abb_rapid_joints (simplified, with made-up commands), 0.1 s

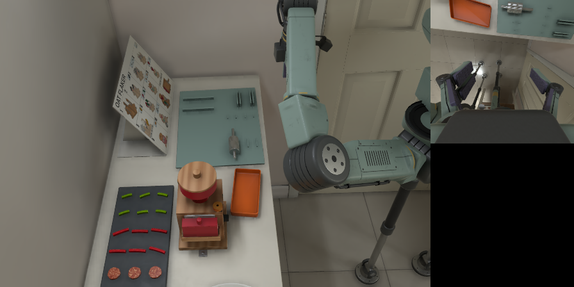R joints -23 111 53 113 53 112 80, 484 -221 1010, 0 -1 -100, -7 -100 1, 107. Torso joints 530. Camera 781 599 1728, -8 -68 -73, -98 17 -5
MoveAbsJ [-23.1,111.5,52.6,112.8,53.2,111.8,79.6], v10, fine, tool0;
g_MoveTo 107.0;
Set_torso [530.0];

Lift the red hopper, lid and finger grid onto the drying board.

MoveAbsJ [-31.9,111.4,54.5,112.4,54.7,111.2,91.0], v400, fine, tool0;
